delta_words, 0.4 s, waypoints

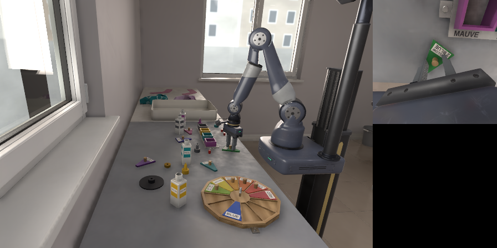R 258 510 1153, -1 100 0, -44 0 90, 37. Base. Camera 531, 1 32 95, 100 -3 0

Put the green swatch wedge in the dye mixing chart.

R down 2 tipaway 0 close 37
